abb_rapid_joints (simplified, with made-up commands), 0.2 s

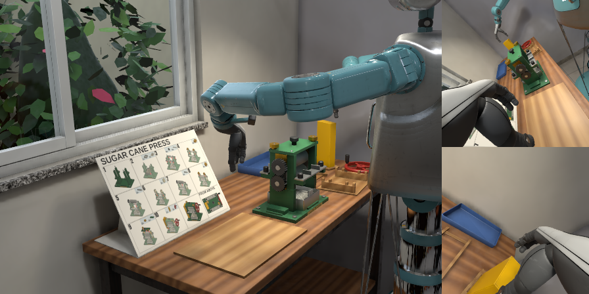R joints 82 73 -89 96 59 -52 49, 526 -443 238, 0 1 -100, 97 -23 0, 92, tips 15 -7 124, 21 101 125, 4 100 125. L joints 69 81 -72 100 117 -63 -61, 406 372 254, 0 0 -100, -35 94 0, 60, tips 15 -9 124, 21 -85 125, 4 -84 125. Torso joints 404. Base. Camera -343 1433 647, 58 -77 -26, -80 -60 -2
T_ROB_R: MoveAbsJ [82.0,72.7,-88.9,96.1,58.6,-52.3,48.5], v10, fine, tool0;
T_ROB_R: g_MoveTo 91.8;
T_ROB_R: Set_thumb [14.7,-6.6,124.2];
T_ROB_R: Set_index [21.4,100.5,125.1];
T_ROB_R: Set_middle [3.8,99.8,125.3];
T_ROB_L: MoveAbsJ [68.6,81.3,-72.2,100.0,117.0,-62.7,-60.7], v10, fine, tool0;
T_ROB_L: g_MoveTo 60.3;
T_ROB_L: Set_thumb [15.3,-9.1,124.1];
T_ROB_L: Set_index [21.1,-84.8,124.9];
T_ROB_L: Set_middle [4.4,-83.9,125.0];
Set_torso [403.6];
Set_base [0.0,0.0,0.0];

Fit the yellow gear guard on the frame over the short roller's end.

T_ROB_R: MoveAbsJ [81.0,71.9,-88.7,93.5,55.9,-53.2,53.2], v150, fine, tool0;
T_ROB_R: g_MoveTo 91.3;
T_ROB_R: Set_thumb [14.8,-6.5,124.3];
T_ROB_R: Set_middle [3.8,100.0,125.2];
T_ROB_L: MoveAbsJ [68.6,81.3,-72.2,100.0,117.0,-62.6,-60.7], v10, fine, tool0;
T_ROB_L: g_MoveTo 60.5;
T_ROB_L: Set_thumb [15.8,-9.4,124.0];
T_ROB_L: Set_index [21.1,-84.6,124.9];
T_ROB_L: Set_middle [4.4,-84.1,125.1];
